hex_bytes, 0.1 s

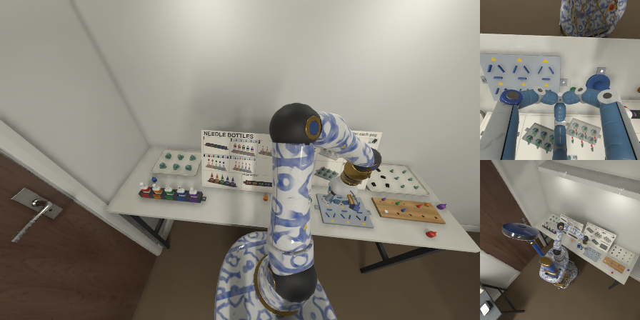R 382 603 334, 1 100 0, -83 1 56, 9, tips 0 -12 132, 11 6 132, -10 6 132. Base. Camera 1508, 0 73 69, 100 0 0

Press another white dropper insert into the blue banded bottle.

88D8FC7A6800800800FFF800800800800800800800800800800800800
